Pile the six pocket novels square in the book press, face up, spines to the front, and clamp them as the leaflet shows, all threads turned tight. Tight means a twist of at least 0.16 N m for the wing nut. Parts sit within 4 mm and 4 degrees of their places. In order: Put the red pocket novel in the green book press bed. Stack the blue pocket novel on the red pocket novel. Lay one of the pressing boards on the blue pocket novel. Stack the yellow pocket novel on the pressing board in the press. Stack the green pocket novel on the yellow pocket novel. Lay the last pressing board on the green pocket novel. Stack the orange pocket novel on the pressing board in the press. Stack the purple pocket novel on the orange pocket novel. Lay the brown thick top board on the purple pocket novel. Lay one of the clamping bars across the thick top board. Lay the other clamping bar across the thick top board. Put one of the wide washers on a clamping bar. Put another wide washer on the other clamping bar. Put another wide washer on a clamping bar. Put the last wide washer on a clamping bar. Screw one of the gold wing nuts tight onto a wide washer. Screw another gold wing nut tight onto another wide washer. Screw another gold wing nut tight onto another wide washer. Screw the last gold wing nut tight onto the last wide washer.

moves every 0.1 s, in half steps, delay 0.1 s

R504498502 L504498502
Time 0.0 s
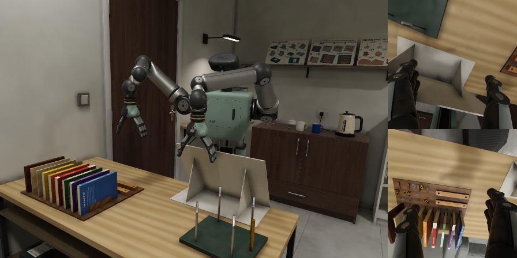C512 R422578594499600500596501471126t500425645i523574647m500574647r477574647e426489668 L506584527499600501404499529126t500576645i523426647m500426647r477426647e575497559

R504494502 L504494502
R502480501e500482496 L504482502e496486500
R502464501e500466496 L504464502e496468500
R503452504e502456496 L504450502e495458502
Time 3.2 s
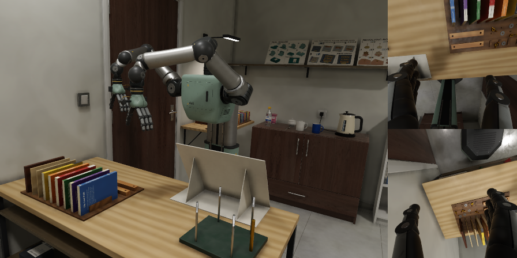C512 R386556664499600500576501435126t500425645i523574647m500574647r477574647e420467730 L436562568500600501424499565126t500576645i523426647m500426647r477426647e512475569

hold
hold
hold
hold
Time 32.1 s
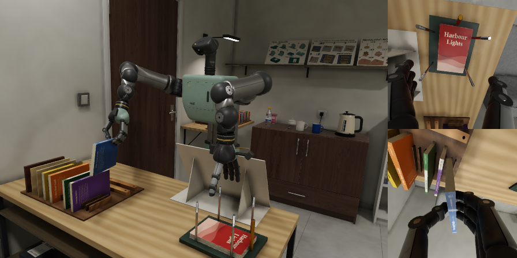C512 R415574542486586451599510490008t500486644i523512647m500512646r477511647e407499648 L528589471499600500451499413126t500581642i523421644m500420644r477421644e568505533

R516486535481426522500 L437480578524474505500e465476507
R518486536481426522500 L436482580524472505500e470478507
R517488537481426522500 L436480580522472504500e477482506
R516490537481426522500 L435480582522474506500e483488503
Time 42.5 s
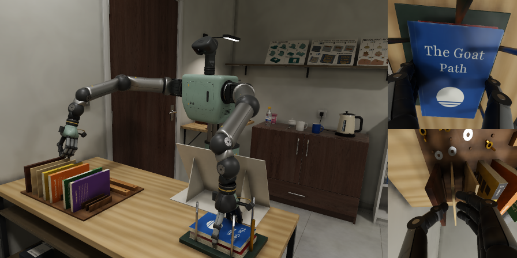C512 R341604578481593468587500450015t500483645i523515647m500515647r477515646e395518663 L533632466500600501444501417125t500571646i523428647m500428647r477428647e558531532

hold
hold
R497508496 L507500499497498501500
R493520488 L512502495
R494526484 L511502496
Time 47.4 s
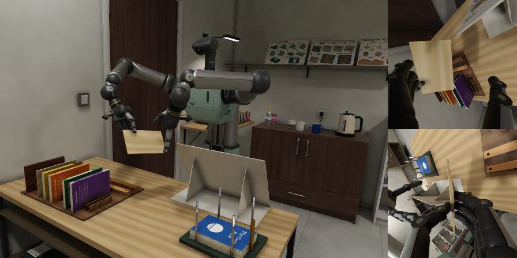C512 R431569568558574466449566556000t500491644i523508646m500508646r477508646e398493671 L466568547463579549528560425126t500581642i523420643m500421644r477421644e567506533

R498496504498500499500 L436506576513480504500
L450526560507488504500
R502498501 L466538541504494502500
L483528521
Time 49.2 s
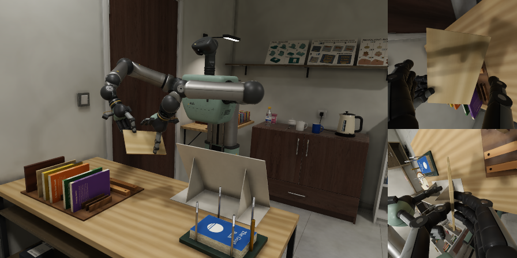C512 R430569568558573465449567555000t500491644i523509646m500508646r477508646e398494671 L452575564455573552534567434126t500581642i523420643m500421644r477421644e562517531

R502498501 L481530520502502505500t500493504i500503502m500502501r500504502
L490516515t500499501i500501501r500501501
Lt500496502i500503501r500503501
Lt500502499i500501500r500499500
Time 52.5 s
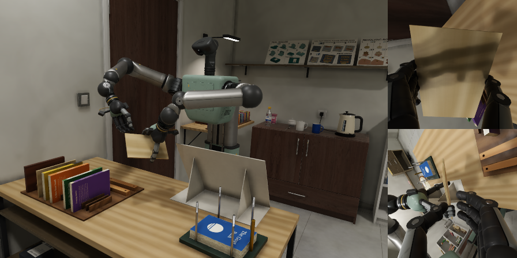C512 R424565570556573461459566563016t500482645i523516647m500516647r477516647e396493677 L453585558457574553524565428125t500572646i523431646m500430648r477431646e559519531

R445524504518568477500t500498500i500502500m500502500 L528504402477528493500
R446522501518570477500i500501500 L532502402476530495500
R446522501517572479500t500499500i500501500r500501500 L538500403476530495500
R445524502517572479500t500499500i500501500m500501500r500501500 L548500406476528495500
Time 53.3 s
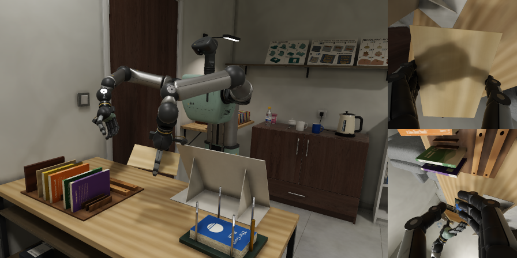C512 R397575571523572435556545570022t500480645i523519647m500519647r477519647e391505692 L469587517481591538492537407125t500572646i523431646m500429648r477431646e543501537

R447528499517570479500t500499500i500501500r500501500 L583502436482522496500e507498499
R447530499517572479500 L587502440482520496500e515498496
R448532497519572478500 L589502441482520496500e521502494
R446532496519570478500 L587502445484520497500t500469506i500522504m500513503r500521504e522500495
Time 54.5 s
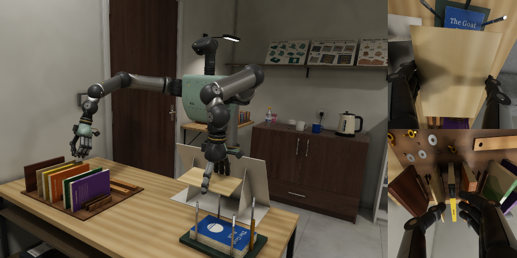C512 R362601567482593467587500450023t500478645i523520647m500519647r477520647e396514660 L523590474498600505450504413125t500573646i523431646m500430647r477431646e562501534

L546564474490510497500m500511503r500522504e511556487
L520586490e497570488
L504600500e485574490
L499604502e479576492
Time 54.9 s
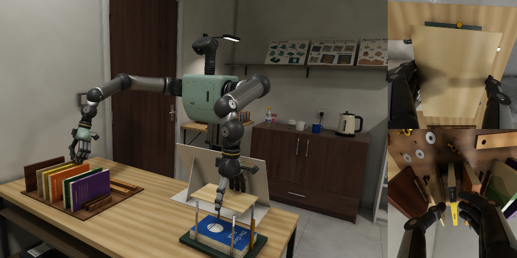C512 R361604566481593467586500449023t500478645i523520647m500519647r477520647e397516659 L534604466500600499444499417125t500573646i523431646m500430647r477431646e567512532

L499594502e475572497
L501576503
R501494503 L501548503
L500520504
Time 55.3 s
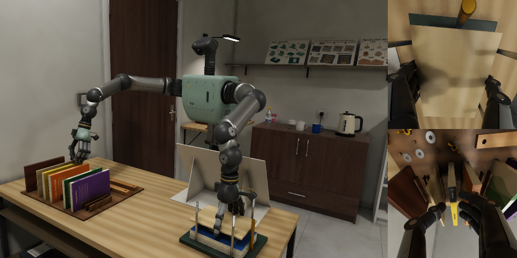C512 R361604566481593467586500450023t500478645i523520647m500519647r477520647e397516659 L534625466500600499444499417125t500573646i523431646m500430647r477431646e564526531

hold
hold
hold
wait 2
R500498504 L499494506
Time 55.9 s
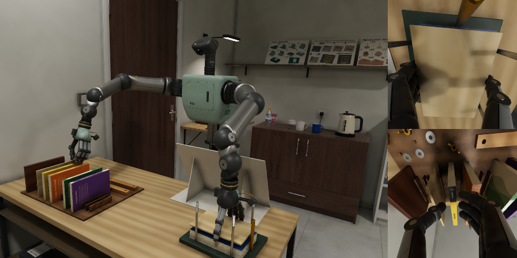C512 R361604566481593467586500450023t500478645i523520647m500519647r477520647e397516659 L534628466499600499444499417125t500573646i523431646m500430647r477431646e563528531

hold
hold
hold
R497510496 L504506500
R492522489 L507512495500502500500
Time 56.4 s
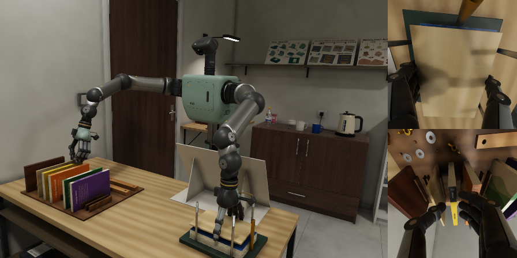C512 R361604566481593467586500450023t500478645i523520647m500519647r477520647e397516659 L534628466499600499444499417125t500573646i523431646m500430647r477431646e563527531

R491528487 L506510496t500470506i500523504m500510503r500523504
R493526488
R495524493500500500500 L503502504
R497520496t500502500i500498500m500498500r500498500 L501506503t500477506i500517504m500507503r500517504
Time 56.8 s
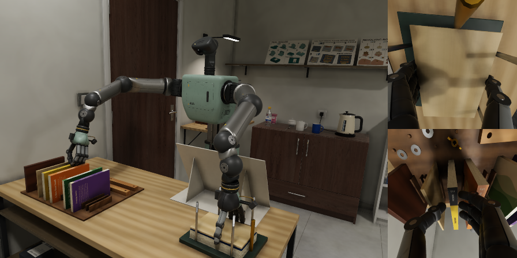C512 R359609563481593467586500450023t500478645i523520647m500519647r477520647e399520654 L534630464499600499443499418125t500573645i523431646m500430647r477431646e561530531

R498510499t500505500i500494500m500495500r500494500 Lt500493503i500506502m500502501r500506502
Lt500501500i500499500m500500501r500499500
R502500501t500505500i500494500m500494500r500494500 L501500503499500502500m500499500
Rt500505500i500494500m500494500r500494500 Li500499500r500499500
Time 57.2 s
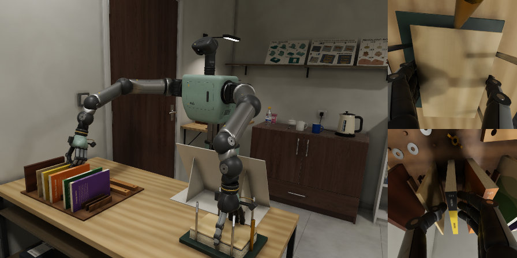C512 R358612562481593468586500450017t500481645i523516647m500516647r477516647e400522652 L534631464500600499443499418126t500575645i523430646m500429647r477430646e560531532

Rt500501500i500500499m500494500r500494500 Lt500500501
Rt500502499i500498499m500499499r500499499 Lt500502499i500498501m500498499r500498501
Rt500512495i500494497m500495497r500495497 Lt500505497i500494499m500495497r500493499
Rt500523489i500488496m500490495r500490495 Lt500505496i500493498m500493496
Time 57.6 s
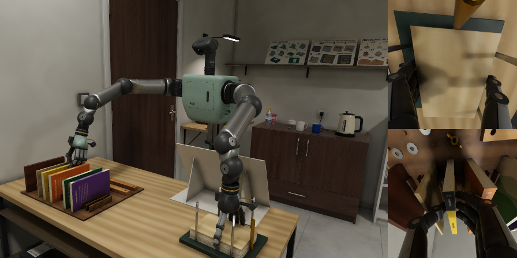C512 R359612562481593468586500450013t500482646i523514647m500513647r477513647e400522652 L534631464499600499443498418126t500577645i523427646m500427647r477427646e560531531

Rt500529485i500485494m500485494r500486494 Lt500504498i500496499m500496498r500496499
Rt500527485i500485494r500486494 L502496505t500501499
Rm500485494 Lt500499501m500501501r500501500
Rr500485494 Li500501500
Rt500526486
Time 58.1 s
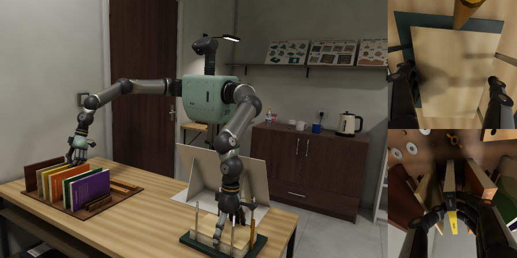C512 R359613562482593468586500450010t500485644i523513646m500513646r477513646e400522652 L535631464499600499443498418126t500580642i523422645m500422645r477422645e560531531

R500494504 L500492504r500499499
R500474504 L500468504t500501499i500498499m500498499r500498498
R500450504 L501438507
R502424505 L501408507i500498499r500498499
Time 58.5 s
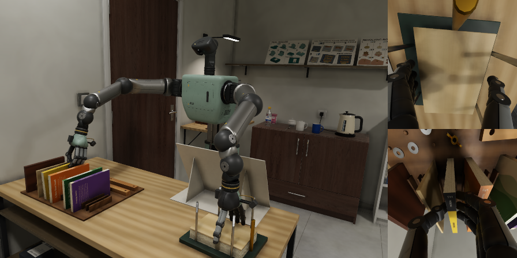C512 R358609562482593468586499450010t500485644i523513646m500513647r477513647e400521652 L534627464499600499443498418126t500580643i523422644m500422645r477422644e561529531

R504406511 L502394505m500499499
R506398514e504440506 L502388505
R508398515500498500500e505442507 L498390508503498499500t500501500
R517398515498488504500e500448522 L486396520504494500500
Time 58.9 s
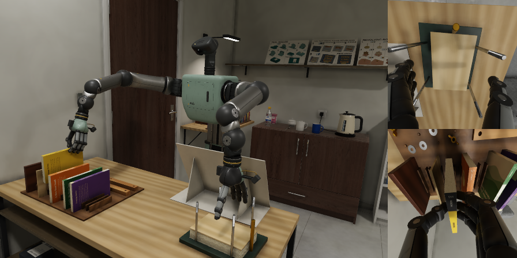C512 R359590564481593468586500450010t500485644i523513646m500513647r477513647e399511656 L535605464499600498444498418126t500580642i523421644m500421644r477420643e566516531

R529408514494476508500e492454539 L471410537509490500500
R544436515489456514500 L455436560514482503500e471460506
R556462512485440517500 L438460577521474503500e471466508
R564476511484432519500 L434474586523472502500e471472508
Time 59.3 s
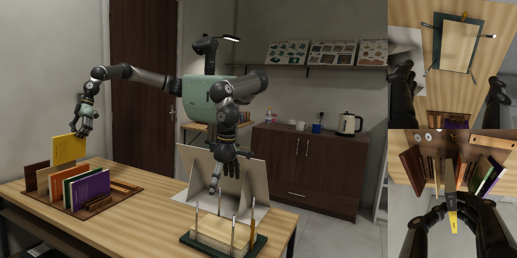C512 R367573566483589458596505473010t500485644i523513646m500513647r477513647e397500666 L527588473497600506453504412126t500581642i523421644m500421644r477420644e565506533

R563478508481432520500 L433478583523472502500e473472509
R563482508481432520500 L433480583522472504500e479474507
R564484507481430520500 L435480584524472505500e488480507
R564486507481432520500 L437480583524472505500e491488505
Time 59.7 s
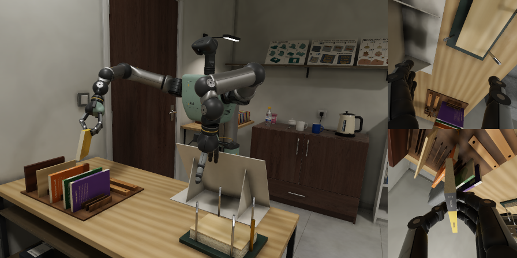C512 R381569566496581442595521522010t500485644i523513646m500513647r477513647e393500681 L512583492492597522472519406126t500581642i523421644m500421644r477420644e562499535

R563488508481432520500 L434478581523472507500e497498501
R561492507481432520500 L433478583522472506500e503500499
R562494506481430520500 L433480583522472504500e504506497
R562498506482430518500 L435480582524472505500e512516495
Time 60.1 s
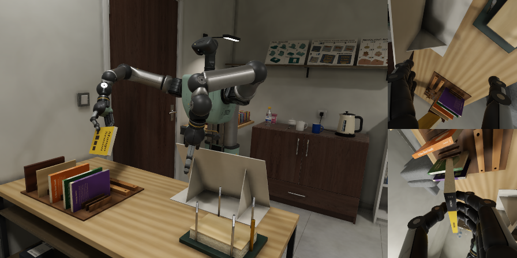C512 R395568567515574435568540561010t500485644i523513646m500513647r477513647e392502689 L497579510483592536491535407126t500581642i523421644m500421644r477420644e564496536

R562500506484432519500 L435480584523472507500
R563500504483432521500 L434480581523472507500
R564500505481432520500 L434480581522472506500
R563502504482432518500 L434480581522472506500
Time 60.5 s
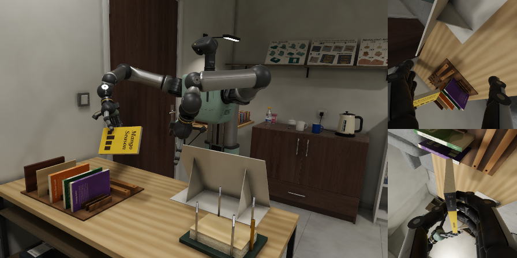C512 R409568567537571440523556580010t500485644i523513646m500513647r477513647e392501687 L483574528472584546509550414126t500581642i523421644m500421644r477420644e568501534

R563500504481430520500m500484493r500484492 L433478583523472507500
R561500503481432520500 L433478583523472507500
R563500504484434519500e521472443 L433480583523472507500
R555500502485442517500e525470445 L434490581522474506500
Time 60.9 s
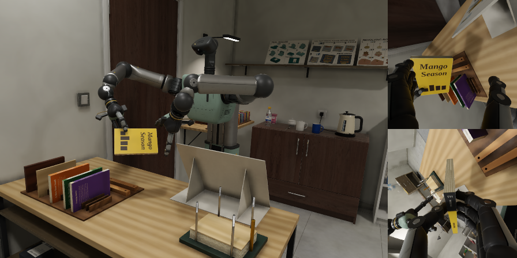C512 R423569568553571455473565571010t500485644i523513646m500513647r477513646e394499679 L468570546460575553524564427126t500581642i523421644m500421644r477420644e571510532

R543498503487454514500 L437504578517478506500
R525498503493474505500 L446522565509486504500
L459534547
L476526526501498503500
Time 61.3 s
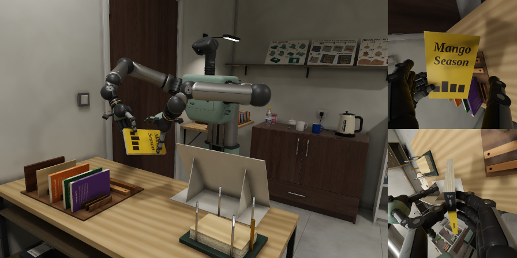C512 R431569568559573466449566555010t500485644i523513646m500513646r477513646e398493671 L456572561452569554532572438126t500581642i523421644m500421644r477420644e568518531

R498498504500500500500 L491508509
hold
hold
hold
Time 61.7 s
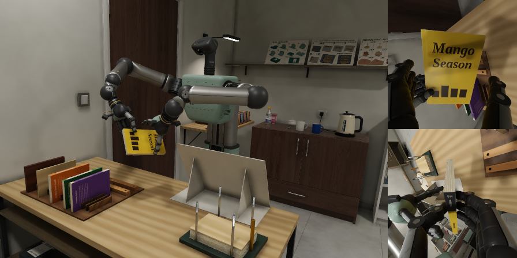C512 R430569568558574466449566555010t500485644i523513646m500513646r477513646e398493671 L454574563451568554531572438126t500581642i523421644m500421644r477420644e566521531

hold
L502500501
L502502501
L502500501
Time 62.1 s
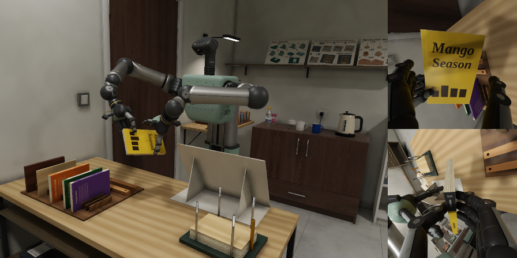C512 R430569568558574466449566555010t500485644i523513646m500513646r477513646e398493671 L454575563451568554531572438126t500581642i523421644m500421644r477420644e567521531

hold
hold
L489512514504500502500t500499500
L473526527506498505500t500498501i500502501m500501501r500502501
L472530531t500496502
